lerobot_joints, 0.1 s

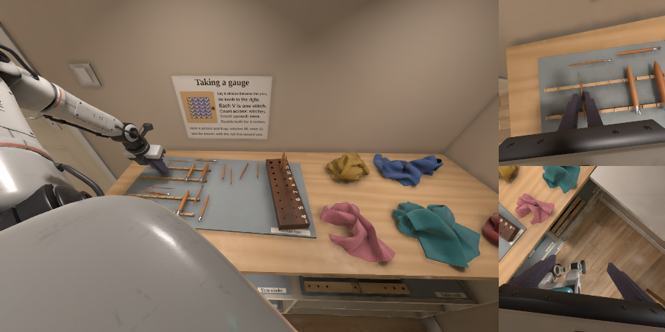R joints 6 114 34 134 -50 92 -109, 274 -280 331, 15 4 -99, -29 -95 -8, 128. L joints 2 113 -61 88 -49 20 3, 279 720 34, 27 21 -94, 62 -78 0, 16. Torso joints 388. Base. Head 42 41. Camera 132 57 545, 56 51 -66, 67 -74 0
{"right_j1.pos": 6.3, "right_j2.pos": 114.1, "right_j3.pos": 33.9, "right_j4.pos": 134.4, "right_j5.pos": -50.0, "right_j6.pos": 91.5, "right_j7.pos": -109.1, "right_grip.pos": 100, "left_j1.pos": 2.1, "left_j2.pos": 113.3, "left_j3.pos": -60.9, "left_j4.pos": 87.6, "left_j5.pos": -49.4, "left_j6.pos": 19.9, "left_j7.pos": 2.9, "left_grip.pos": 12, "t1.pos": 387.7, "forward.pos": 0.0, "left.pos": 0.0, "turn_left.pos": 0.0, "pan.pos": 42.4, "tilt.pos": 41.2}

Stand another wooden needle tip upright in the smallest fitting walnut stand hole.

{"right_j1.pos": 6.3, "right_j2.pos": 114.2, "right_j3.pos": 33.9, "right_j4.pos": 134.4, "right_j5.pos": -50.0, "right_j6.pos": 91.5, "right_j7.pos": -109.1, "right_grip.pos": 100, "left_j1.pos": 2.0, "left_j2.pos": 112.4, "left_j3.pos": -61.1, "left_j4.pos": 87.2, "left_j5.pos": -49.8, "left_j6.pos": 19.1, "left_j7.pos": 2.5, "left_grip.pos": 12, "t1.pos": 387.7, "forward.pos": 0.0, "left.pos": 0.0, "turn_left.pos": 0.0, "pan.pos": 42.3, "tilt.pos": 41.2}
